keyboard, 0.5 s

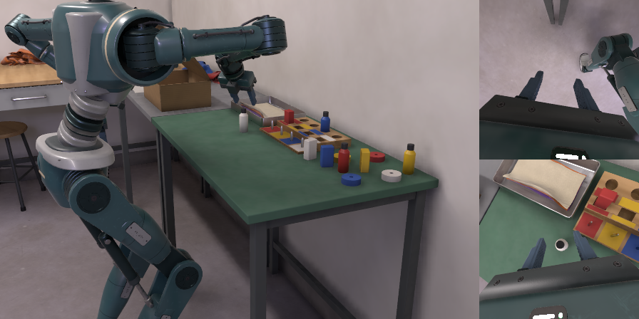R 13 415 1731, 26 82 51, 89 1 -46, 55. L -498 603 1838, 9 100 2, 26 0 -97, 60. Base. Camera 1305, 0 34 94, 100 1 0

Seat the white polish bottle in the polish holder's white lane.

R> a2 f29 x4
